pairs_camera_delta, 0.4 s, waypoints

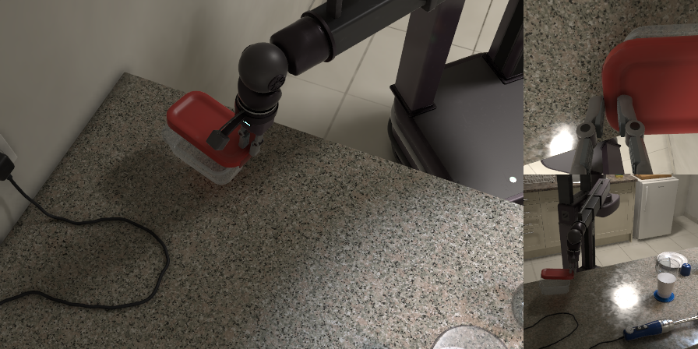R -22 -51 1051, -12 55 83, -78 -56 26, 11. Camera 983, -5 -51 -86

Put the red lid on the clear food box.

position x=-15 y=-2 z=+1 rotation rx=+0.0 ry=-0.4 rz=+1.4 grip=-4
